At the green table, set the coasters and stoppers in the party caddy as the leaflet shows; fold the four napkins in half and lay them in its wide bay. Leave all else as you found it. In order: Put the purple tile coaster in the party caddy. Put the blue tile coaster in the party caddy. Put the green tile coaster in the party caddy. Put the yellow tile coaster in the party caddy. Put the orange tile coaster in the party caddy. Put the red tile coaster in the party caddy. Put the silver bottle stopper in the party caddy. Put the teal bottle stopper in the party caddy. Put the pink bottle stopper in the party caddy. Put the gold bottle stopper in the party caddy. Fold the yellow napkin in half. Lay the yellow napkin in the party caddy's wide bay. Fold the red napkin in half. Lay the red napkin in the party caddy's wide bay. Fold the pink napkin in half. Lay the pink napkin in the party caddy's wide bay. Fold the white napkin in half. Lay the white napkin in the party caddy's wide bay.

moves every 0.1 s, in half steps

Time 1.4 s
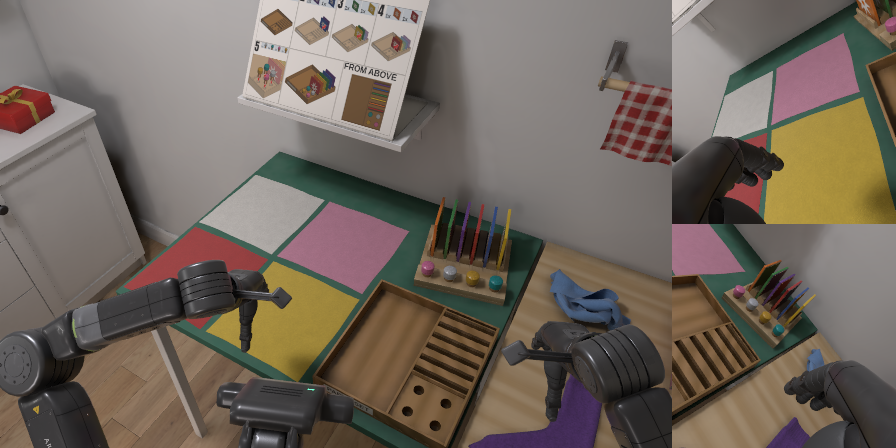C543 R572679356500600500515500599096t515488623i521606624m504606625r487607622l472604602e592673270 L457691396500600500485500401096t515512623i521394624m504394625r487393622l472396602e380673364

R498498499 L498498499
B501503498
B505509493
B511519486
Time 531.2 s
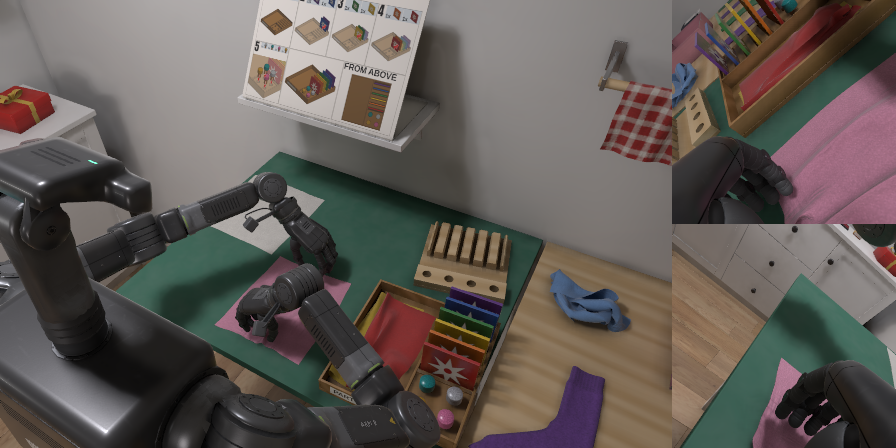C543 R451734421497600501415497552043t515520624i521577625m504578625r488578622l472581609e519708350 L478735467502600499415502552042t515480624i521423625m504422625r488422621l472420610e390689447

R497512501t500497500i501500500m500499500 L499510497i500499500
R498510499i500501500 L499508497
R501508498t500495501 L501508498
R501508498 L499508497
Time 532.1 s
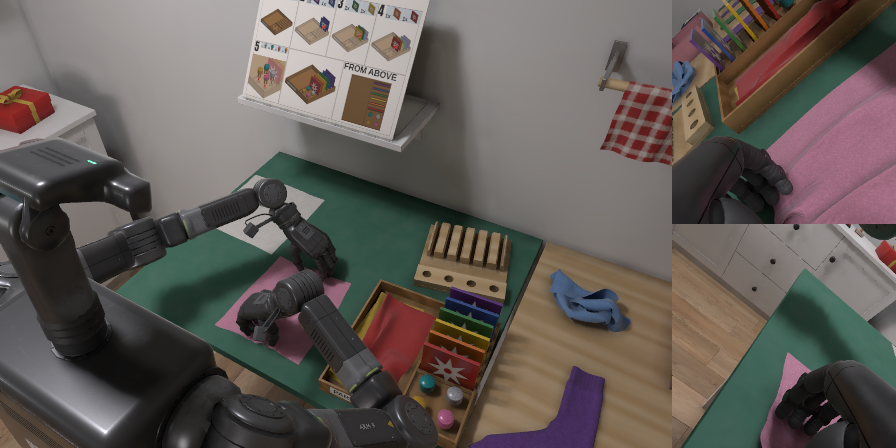C543 R451738421498600501415497552045t515517624i521577625m504577625r488578622l472580609e518709349 L478738467503600499415503552046t515483624i521422625m504423625r488422621l472420610e391691446

Rt500499500
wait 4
L498500499
Lt500501500
Rt499500500
hold
hold
Rt500502500i500499500r500495500l500496500 Lt500497500i500502500m500501500r500505500l500504500
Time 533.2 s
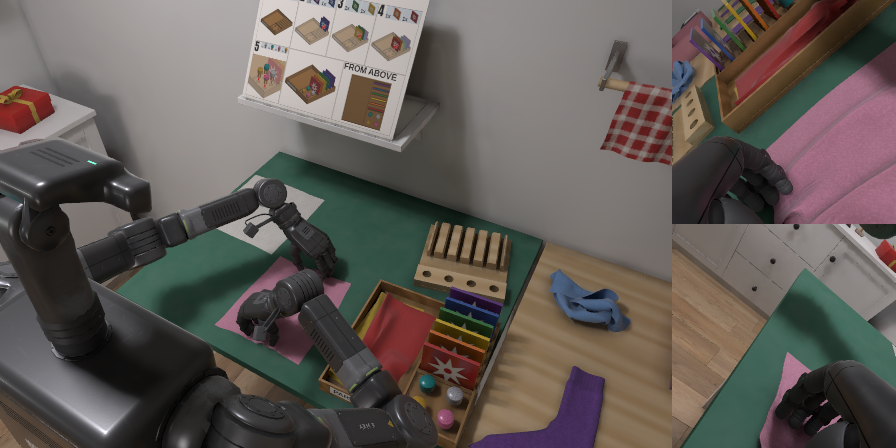C543 R451738421498600501415497552046t515516624i521577625m504577625r488578622l472579609e518709349 L478738467502600499415503552045t515483624i521422625m504423625r488422621l472420610e391691446

Rt500508499i500496500m500498500r500494500l500494500 Lt501488498i500506499m500503499r500506500l500506500
R499502497502500501500t500504500m500497500r500497500l500497500 Lt502480496i500510498m500505499l500506500
Rt500508499m500498500r500497500l500497500 Li500509498m500505499r500503500l500504500
Rt501517497i500494499m500496499r500497500 Lt499505502i500499501m500500501r500501500l500501500
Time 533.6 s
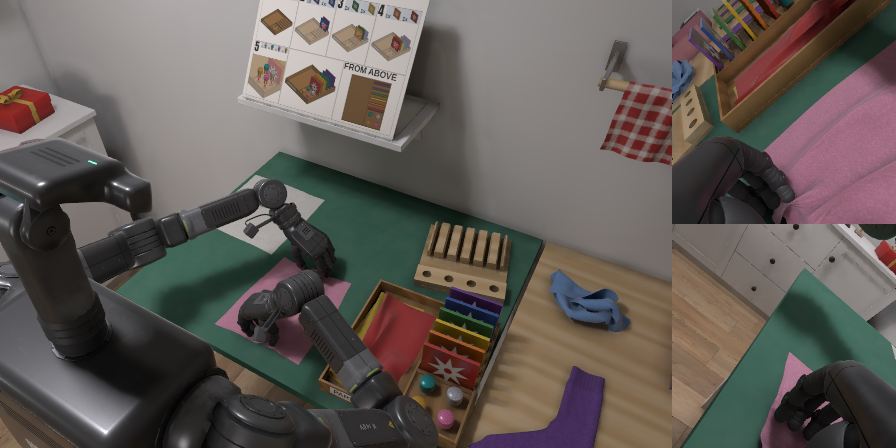C543 R451738421498600502415497552042t515517624i521574625m504574625r488573622l472575609e518709349 L478738467502600499415503552022t516467621i521431624m504427624r488428621l472426610e390691446

Rt502524495i500490498m500495499l500497500 Lt499509503i500499502m500503501r500502500l500502500
R498502499t501521495i500491498m500494499r500497500l501497500 Lt499502502i500500501m500500501r500504500l500504500
R500500500501500503500t501513497i500492499m500494499r500496500l501495500 L497498501t501489497i500507498m500504499r500504500
Rt500507498i500494499m500494499r500494500l500495500 Lt502480494i500511497m500506498r500504500l500504500
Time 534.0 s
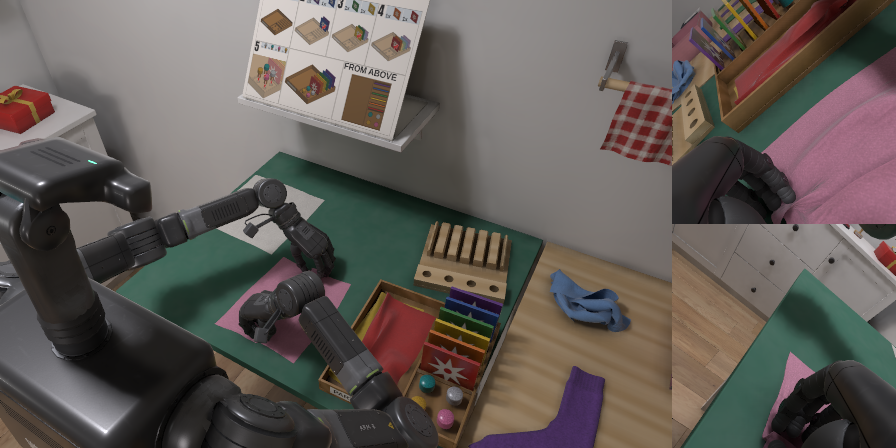C543 R451739421496600502415496552007t517542619i521562623m504567624r488568622l473570609e518709349 L477738467502600499415503552019t516466622i521434624m504430625r488432621l472430610e390691446

Ri500495499m500495499l500495500 L498498499499500497500r500503500l500503500
R499498497502500501500t500504500i500496500m500495500r500495500l500495500 Li500506499m500504499r500503500l500503500
Rt500503500i500497500 Lt500496499i500504500m500503500r500503500l500503500
Rt500504499i500496499m500497500r500496500l500497500 Lm500503500r500503500
